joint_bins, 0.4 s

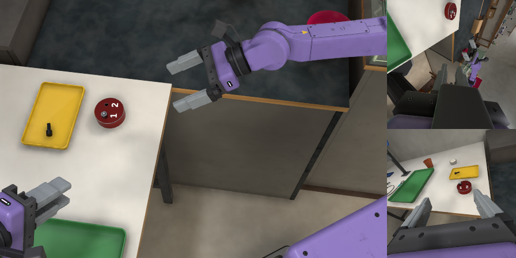R joints 78 27 92 94 97 24 -25, 541 130 141, 23 90 -37, 95 -29 -12, 94. L joints 99 114 92 112 -13 -89 56, 387 412 229, 39 -73 -56, 36 -44 83, 21. Torso joints 683. Camera 64 312 920, 42 -19 -89, -44 -90 -2

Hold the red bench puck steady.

134 63 106 55 96 118 168 255 137 95 121 115 108 113 63 57 128
